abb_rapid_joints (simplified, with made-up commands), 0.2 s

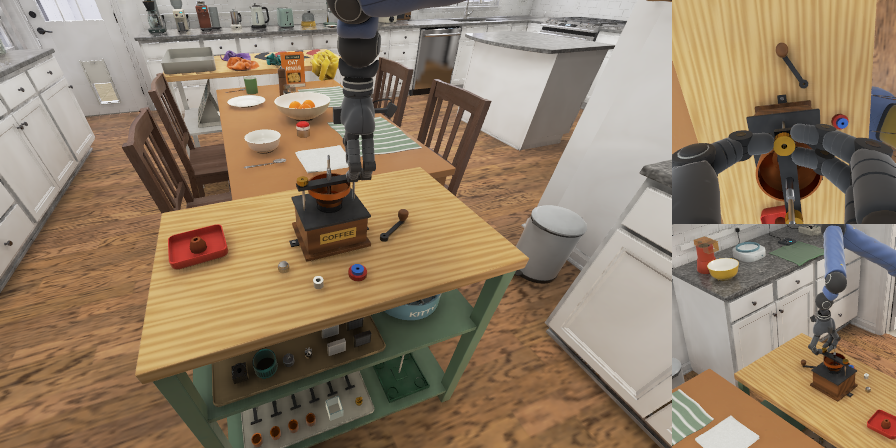R joints 127 22 -118 97 -73 32 -25, 780 -79 173, -1 -1 -100, -99 -11 1, 19, tips 0 -23 159, 15 17 158, -15 20 160. Torso joints 497. Base. Head -3 38. Camera 143 -8 525, 79 -3 -62, -4 -100 0
MoveAbsJ [126.8,21.8,-118.3,97.1,-73.4,31.9,-25.1], v10, fine, tool0;
g_MoveTo 19.0;
Set_thumb [0.0,-22.9,158.8];
Set_index [15.2,16.7,158.5];
Set_middle [-15.2,20.5,159.9];
Set_torso [496.7];
Set_base [0.0,0.0,0.0];
Set_head [-2.5,37.8];

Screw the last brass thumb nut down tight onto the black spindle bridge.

MoveAbsJ [128.8,20.7,-121.3,97.5,-70.2,33.4,-48.9], v60, fine, tool0;
g_MoveTo 17.8;
Set_thumb [0.0,-21.7,157.7];
Set_index [15.2,16.9,158.4];
Set_middle [-15.2,19.4,159.9];
Set_base [0.0,0.1,0.0];
Set_head [-2.4,37.9];
